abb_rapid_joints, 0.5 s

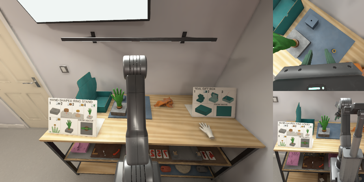R joints -4 42 66 16 56 136, 699 37 214, 28 25 -93, 66 -75 0, 42. Torso joints 509. Base. Camera -78 3 722, 84 2 -54, 2 -100 0
MoveAbsJ [-4.4,41.6,65.7,15.9,55.9,136.0], vmax, fine, tool0;
g_MoveTo 42.0;
Set_torso [508.9];
Set_base [0.0,0.0,0.0];

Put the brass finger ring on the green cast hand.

MoveAbsJ [7.3,49.9,68.3,39.3,40.8,110.4], vmax, fine, tool0;
